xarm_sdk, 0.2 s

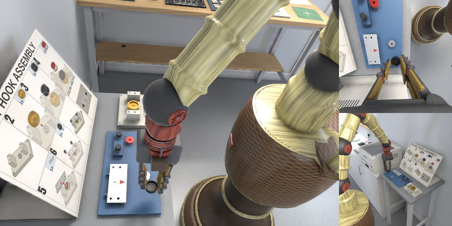R 474 312 77, 0 1 -100, -98 -18 0, 29. Camera 478 633 658, -3 -70 -71, -99 -10 13
arm.set_servo_cartesian([473.8, 312.0, 77.0, -179.8, 0.3, -79.5])
arm.set_gripper_position(189)

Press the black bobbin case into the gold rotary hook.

arm.set_servo_cartesian([487.1, 274.5, 98.4, -180.1, 0.1, -79.6])
arm.set_gripper_position(134)
